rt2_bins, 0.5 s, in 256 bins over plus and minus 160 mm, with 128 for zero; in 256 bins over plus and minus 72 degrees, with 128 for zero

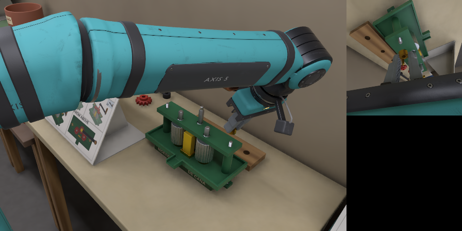R 543 29 184, -4 44 -90, -99 9 9, 17. Base. Camera 88 -318 591, 51 64 -57, 80 -60 4

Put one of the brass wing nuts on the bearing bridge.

0 128 128 123 128 128 128 255 128 128 128
